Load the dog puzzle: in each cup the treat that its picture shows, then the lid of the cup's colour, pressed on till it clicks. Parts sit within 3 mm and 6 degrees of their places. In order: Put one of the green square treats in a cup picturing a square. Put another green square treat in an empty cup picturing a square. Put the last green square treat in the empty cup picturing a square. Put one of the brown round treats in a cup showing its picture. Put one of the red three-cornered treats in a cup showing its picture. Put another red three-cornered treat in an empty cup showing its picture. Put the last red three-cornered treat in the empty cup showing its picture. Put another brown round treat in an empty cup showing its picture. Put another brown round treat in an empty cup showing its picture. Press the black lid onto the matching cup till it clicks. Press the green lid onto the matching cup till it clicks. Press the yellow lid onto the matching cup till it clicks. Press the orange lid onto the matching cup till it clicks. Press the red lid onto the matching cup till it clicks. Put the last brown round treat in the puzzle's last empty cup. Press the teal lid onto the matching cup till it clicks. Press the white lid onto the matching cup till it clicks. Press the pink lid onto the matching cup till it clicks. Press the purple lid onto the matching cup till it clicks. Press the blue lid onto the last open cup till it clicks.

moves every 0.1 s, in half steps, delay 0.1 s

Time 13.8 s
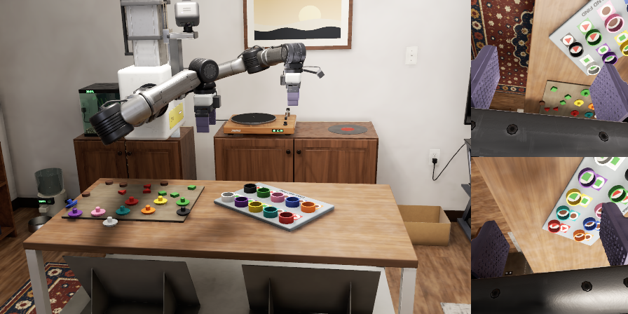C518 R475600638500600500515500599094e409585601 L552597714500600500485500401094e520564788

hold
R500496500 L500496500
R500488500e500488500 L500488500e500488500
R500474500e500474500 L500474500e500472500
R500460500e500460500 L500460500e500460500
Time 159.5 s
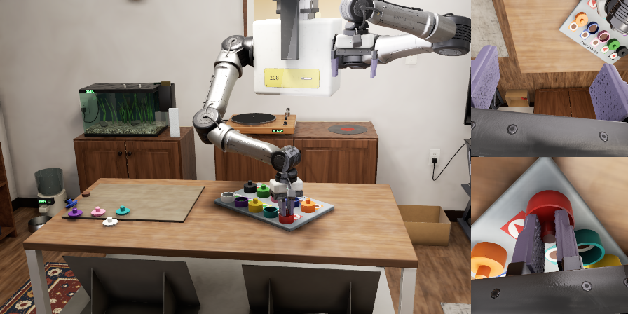C518 R536668621500600500403500475018e475606673 L582557602500600500407500536094e658533623

hold
hold
hold
R500490500
R500474500
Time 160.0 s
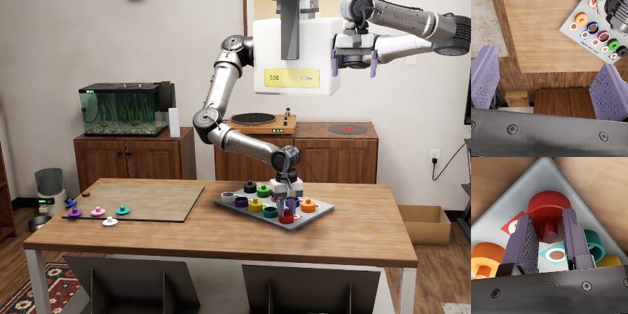C518 R536667621500600500403500475029e475606673 L582557602500600500407500536094e658533623

R498456499
R498450499
R500458500
R500470500
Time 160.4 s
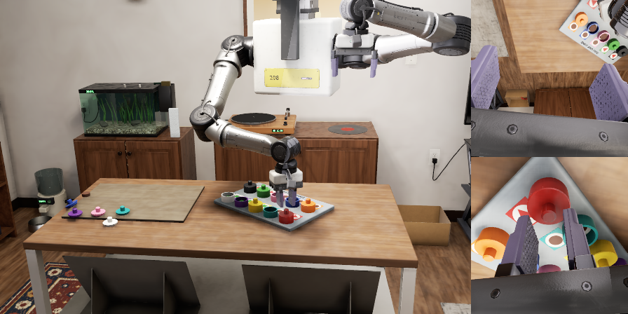C518 R536658621500600500403500475029e472603671 L582557602500600500407500536094e658533623

R499484502
R500494500
hold
hold
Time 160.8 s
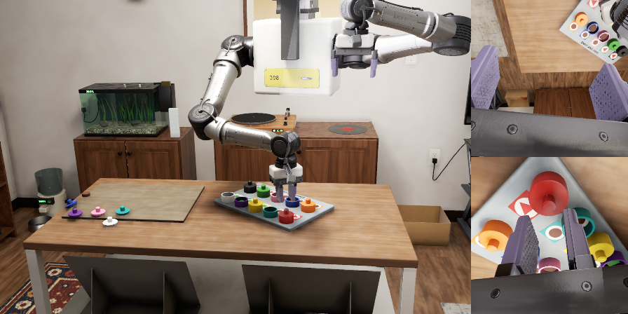C518 R536657621500600500403500475029e472602671 L582557602500600500407500536094e658533623

B500499501
B502493509
B504482523
B507469539
B508457553
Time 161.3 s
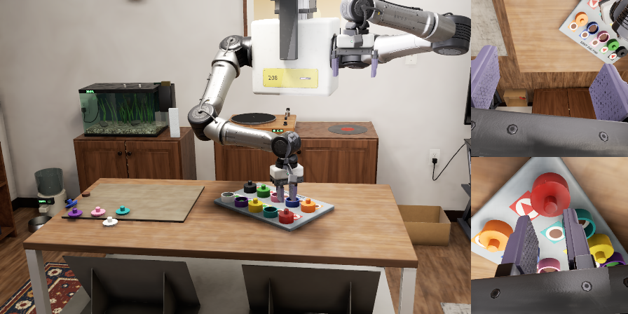C518 R536656621500600500404500471029e469602667 L583557604500600500405500532094e658533630

B508448564
B507443571
B505441573
B501442571
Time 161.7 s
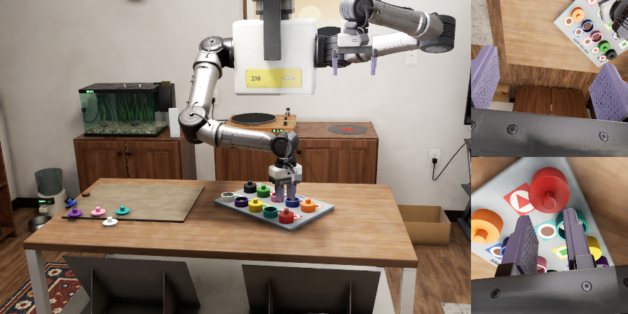C518 R536657624500600500413500451029e461602655 L585557617500600500401500511094e653533657

B498448564
B496457553
B496469540
B497482524
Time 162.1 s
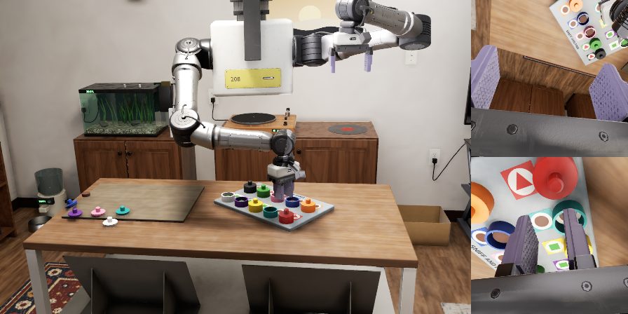C518 R535657629500600500421500439029e456602648 L585557630500600500400500496094e645533681

hold
hold
hold
hold
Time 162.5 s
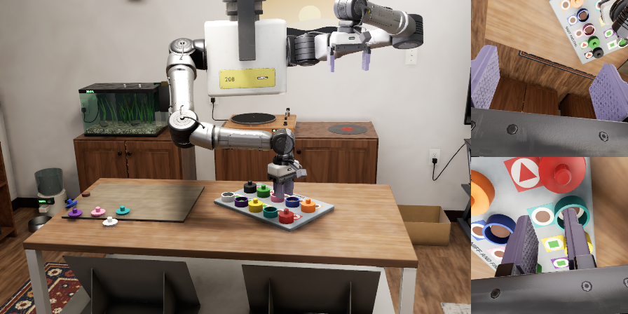C518 R535657630500600500423500436029e456602648 L585557632500600500400500494094e645533683

hold
R484492507
R464484514500500500516
R433484520
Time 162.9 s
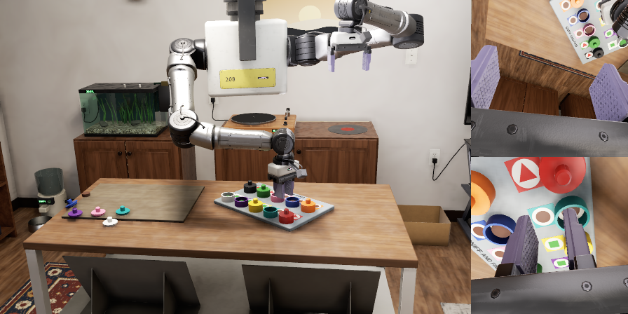C518 R533655631500600500423500436029e452602648 L585557632500600500400500494094e645533683

R413488527
R398496534
R394500539
R391502540
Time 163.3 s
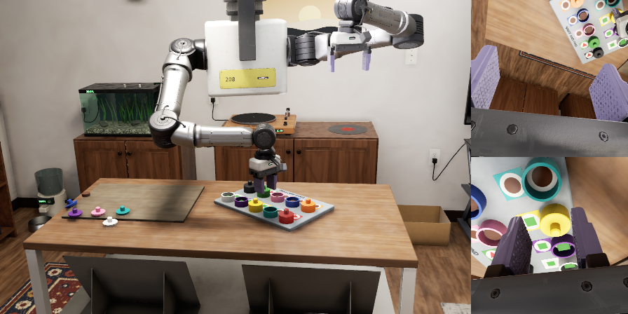C518 R512653638500600500423500436045e431602650 L585557632500600500400500494094e645533683

R390500537
R390500537
R392502538
R392502538
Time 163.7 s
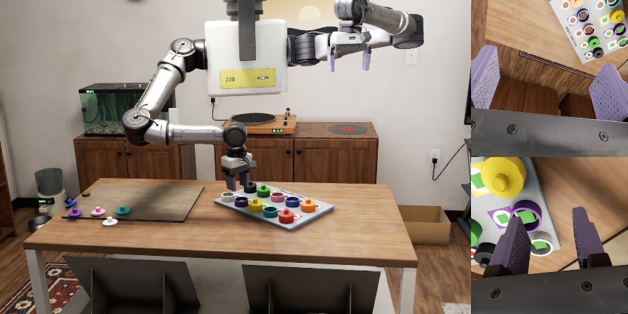C518 R492653645500600500423500436045e409600658 L585557632500600500400500494094e645533683

R390500537
R392500538
R392502538
R392502536
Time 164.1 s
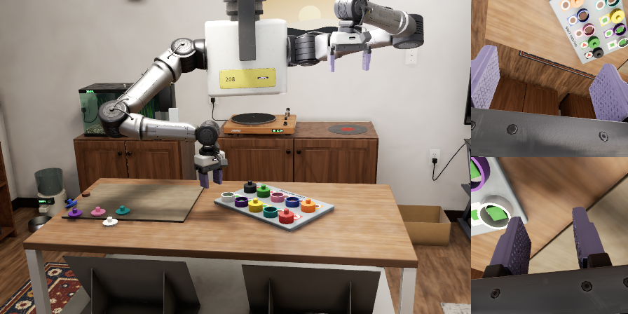C518 R469653653500600500423500436045e388593671 L585557632500600500400500494094e645533683

R390500537
R392500538
R390500537e426432580
R392500536
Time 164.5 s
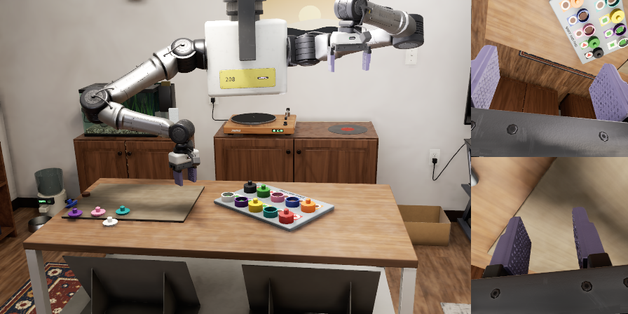C518 R447653661500600500423500436045e370582688 L585557632500600500400500494094e645533683

R391500535
R391502540
R392500538
R392500538
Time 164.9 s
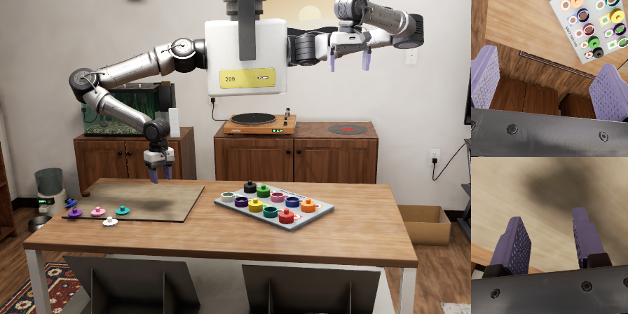C518 R421653670500600500423500436045e360566706 L585557632500600500400500494094e645533683

R391500535
R390500537
R392500538
R392500538
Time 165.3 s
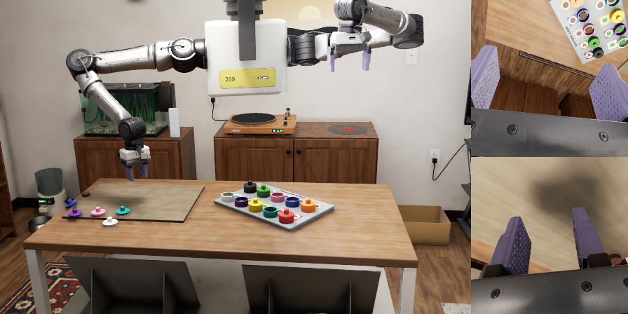C518 R401653677500600500423500436045e357551720 L585557632500600500400500494094e645533683

R390500537
R390500537e503456546
R392502538
R392506536
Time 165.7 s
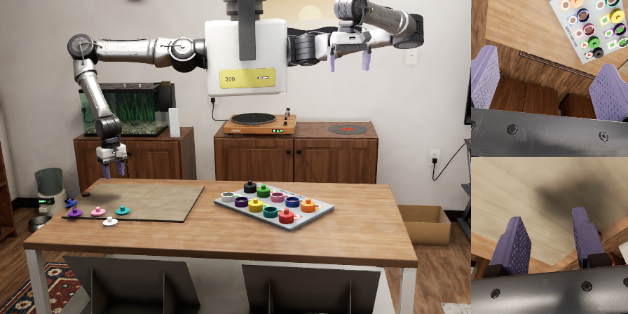C518 R375654686500600500423500436045e357541730 L585557632500600500400500494094e645533683

R394512537
R407528531
R425542526
R453546515
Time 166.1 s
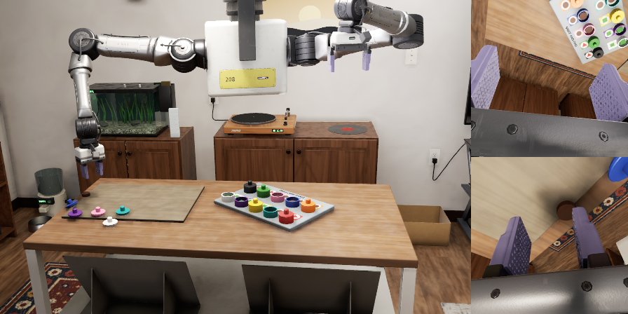C518 R357658692500600500423500437045e357540730 L585557632500600500400500494094e645533683

R477538508
R495524502
hold
hold
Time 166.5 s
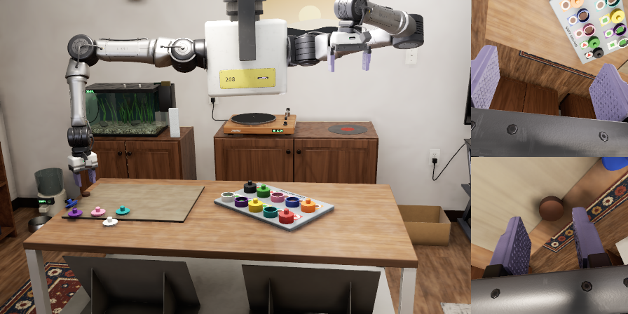C518 R353664694500600500423500436045e357544727 L585557632500600500400500494094e645533683

R500500500
R499502502
R496512505
R492526510
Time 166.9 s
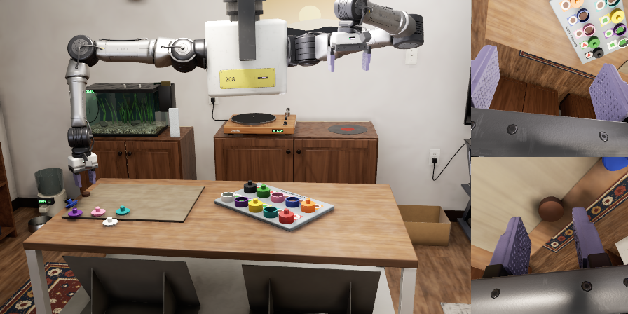C518 R352665694500600500423500436045e357544727 L585557632500600500400500494094e645533683

R492538510
R493544508
R497538503
R499528502
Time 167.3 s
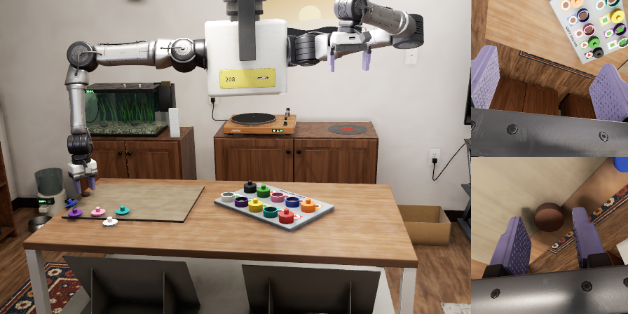C518 R351674696500600500423500436045e357550723 L585557632500600500400500494094e645533683

R499514502500500500500
hold
hold
R501498498500500500480
hold
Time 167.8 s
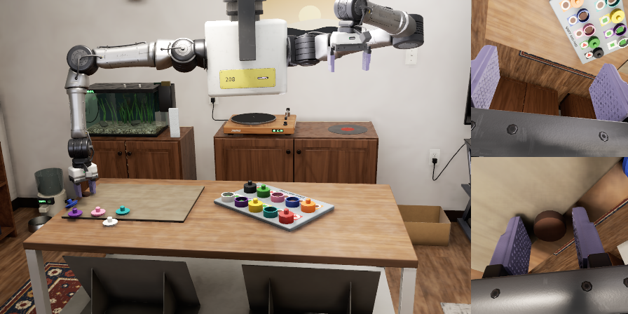C518 R351675696500600500423500436045e357552722 L585557632500600500400500494094e645533683

hold
hold
hold
hold
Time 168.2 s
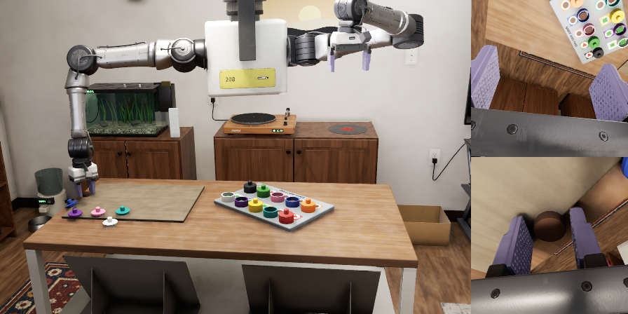C518 R351675696500600500423500436032e357552722 L585557632500600500400500494094e645533683

hold
hold
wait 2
R500482500
R503460499
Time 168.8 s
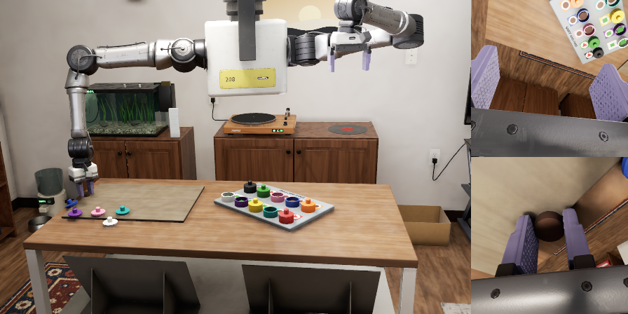C518 R351674696500600500423500436028e357551723 L585557632500600500400500494094e645533683

R513434494
R530420490
R555422481e505450541
R576436473
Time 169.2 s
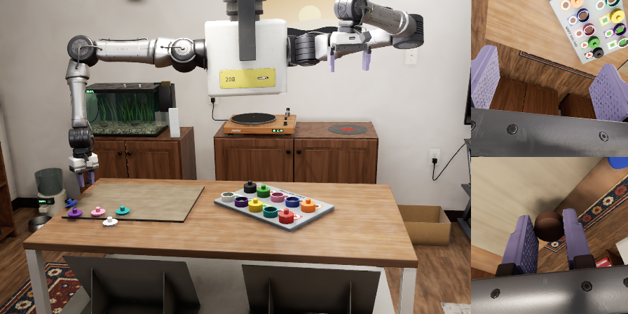C518 R355661694500600500423500436028e357540730 L585557632500600500400500494094e645533683

R596460466
R601480463
R606494463
R606500461
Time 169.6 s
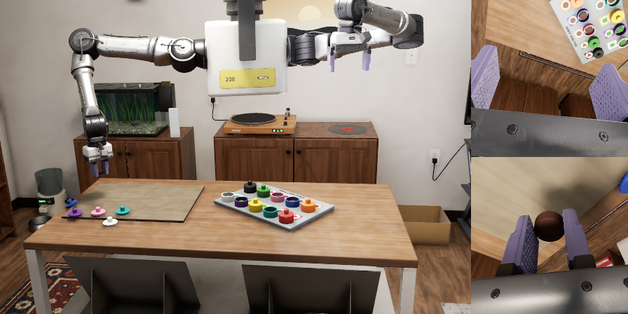C518 R378653686500600500423500436028e357541730 L585557632500600500400500494094e645533683

R606502461
R606500461
R606500463
R604500462
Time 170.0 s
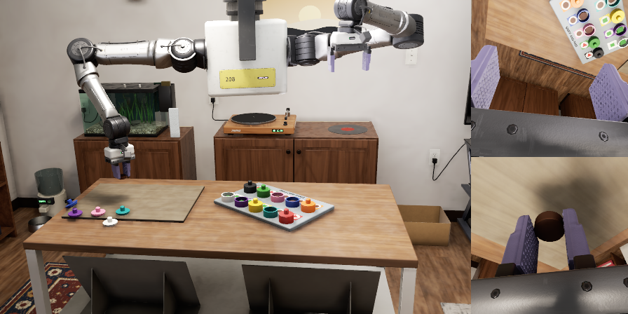C518 R397653679500600500423500436028e357552720 L585557632500600500400500494094e645533683

R604500462
R606500463
R608500464
R606500463e533572418
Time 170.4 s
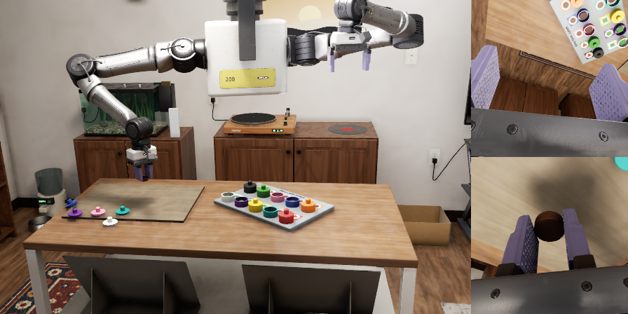C518 R419653671500600500423500436028e360567706 L585557632500600500400500494094e645533683

R604500462e542568413
R604500462e551568413
R606500463e559566414
R606500463
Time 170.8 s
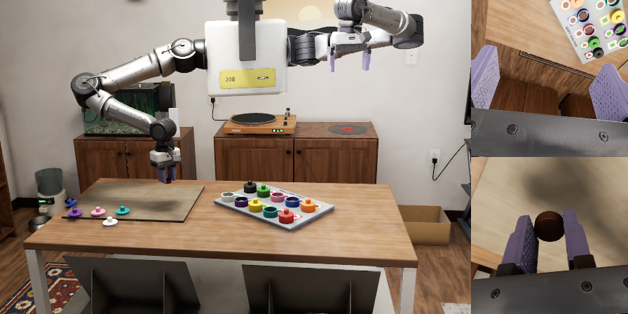C518 R441653663500600500423500436028e370581688 L585557632500600500400500494094e645533683

R605500460
R604500462
R606500463
R606500463
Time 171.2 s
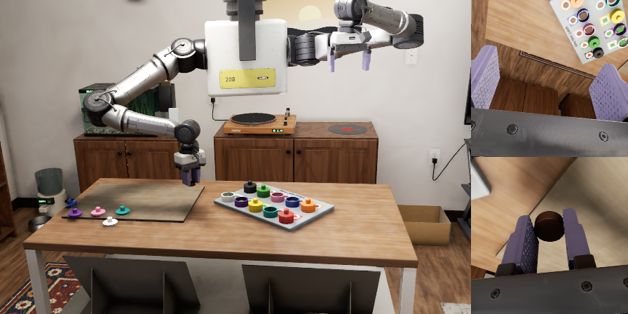C518 R465653654500600500423500436028e387593672 L585557632500600500400500494094e645533683

R604500462e594532434
R604500462
R606500461
R606500463
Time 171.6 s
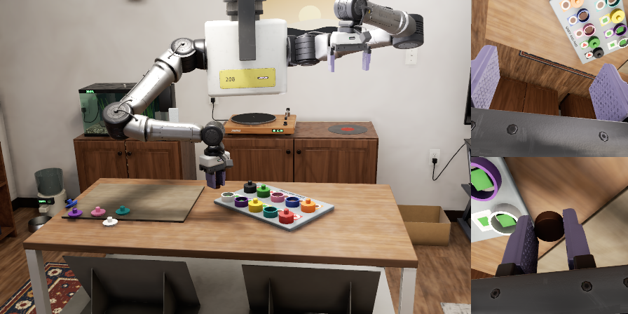C518 R485653647500600500423500436028e407599659 L585557632500600500400500494094e645533683

R604500462
R604500462
R604508462
R600518465
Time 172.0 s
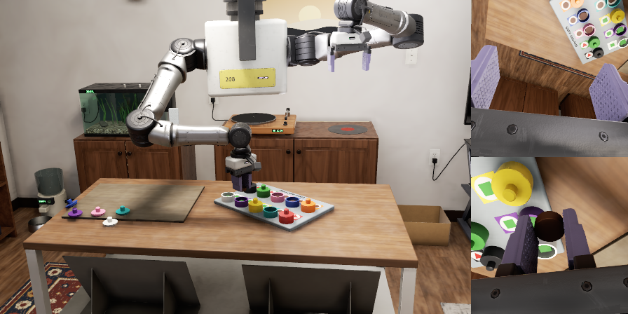C518 R509654638500600500423500436028e429602651 L585557632500600500400500494094e645533683

R586534470
R565548477
R538550485
R516542493
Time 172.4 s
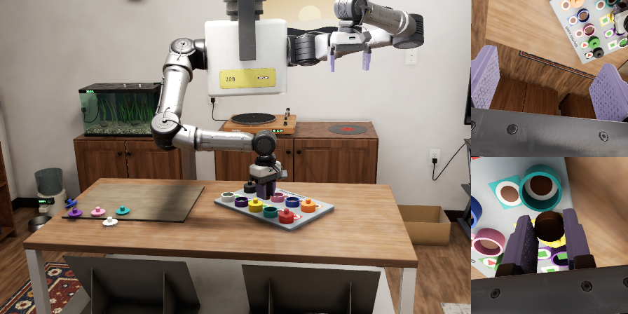C518 R523661633500600500423500436028e445605650 L585557632500600500400500494094e645533683

R503526499
hold
hold
hold
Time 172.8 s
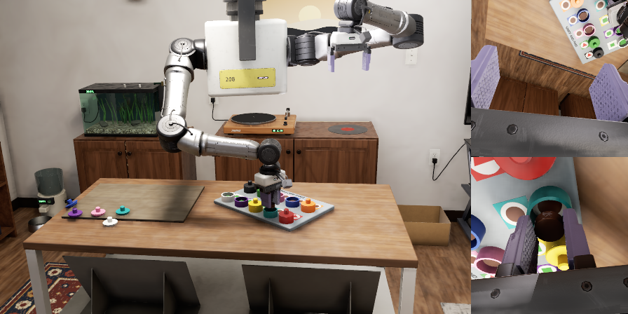C518 R524666633500600500423500436028e446607651 L585557632500600500400500494094e645533683

R498508499
R499516497
R500520500
R500516500
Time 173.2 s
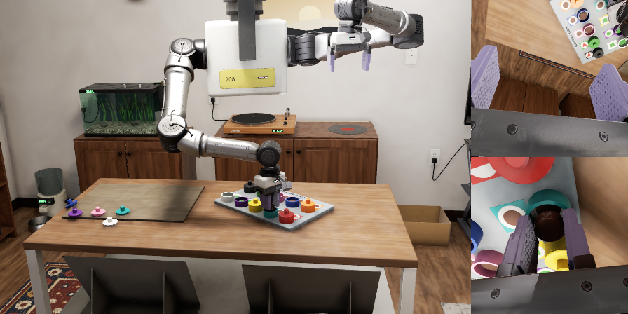C518 R524669633500600500423500436028e446607652 L585557632500600500400500494094e645533683

R500510500
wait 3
R500500500500500500512
hold
hold
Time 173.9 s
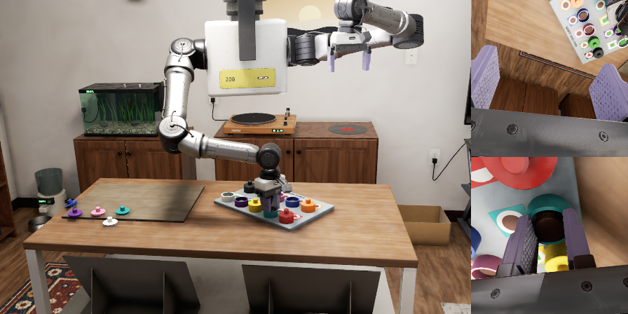C518 R524669633500600500423500436028e446608652 L585557632500600500400500494094e645533683

hold
hold
hold
hold
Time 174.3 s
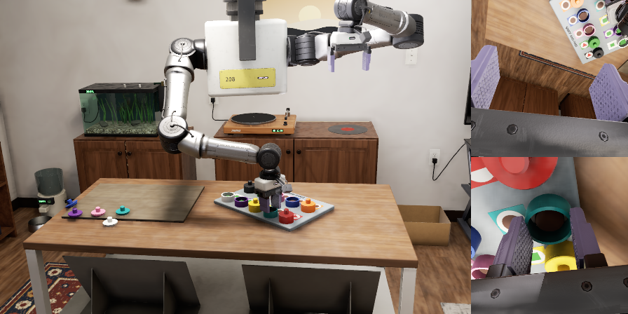C518 R524669633500600500423500436040e446608652 L585557632500600500400500494094e645533683

hold
R496480500
R489458500500500500493
R469438502
R446432506
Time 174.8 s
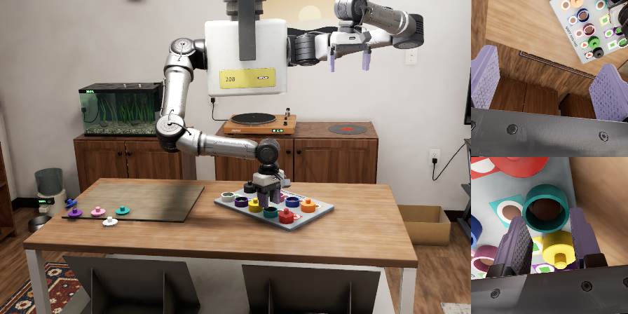C518 R522662633500600500423500436039e442605650 L585557632500600500400500494094e645533683

R416444509
R398464513
R386484514
R384496514
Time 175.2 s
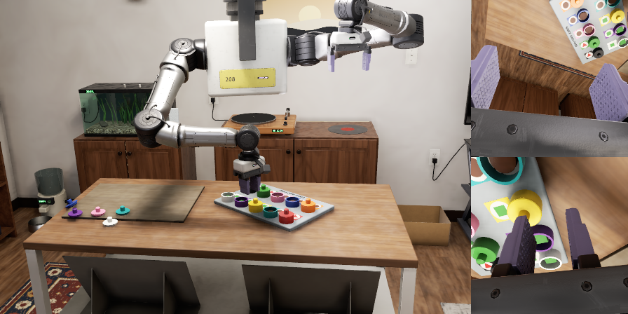C518 R502653635500600500423500436033e422600652 L585557632500600500400500494094e645533683

R384500514
R386500514
R384502514
R384502514
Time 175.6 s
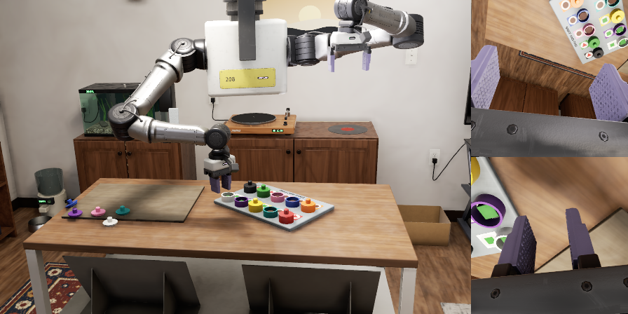C518 R478653638500600500423500436033e400596661 L585557632500600500400500494094e645533683

R384500514e407458555
R386500514e414454558
R386500514e421454563
R384500514e425452569
